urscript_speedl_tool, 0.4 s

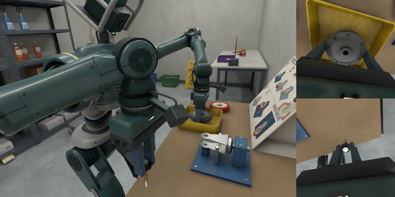R -24 246 285, 0 100 0, -56 0 -83, 25. L 214 379 735, -1 100 0, -44 0 -90, 99. Base. Camera 419, -3 35 93, 100 7 0

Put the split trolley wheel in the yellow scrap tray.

speedl(in_tool([0.000, 0.000, 0.000, 0.00, 0.00, 0.00]), a=5) # right
rq_move(255) # right
speedl(in_tool([-0.001, 0.000, 0.045, 0.00, 0.00, 0.00]), a=5) # left
rq_move(58) # left
set_base([0.000, 0.000, 0.000])
